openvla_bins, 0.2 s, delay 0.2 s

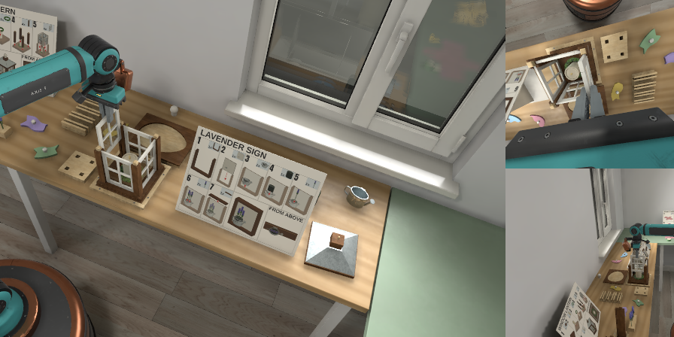R -438 -155 1271, -15 63 76, -93 -35 11, 5. Base. Camera 1953, 15 -63 -76

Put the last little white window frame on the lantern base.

125 141 144 128 128 128 0 128 128 128
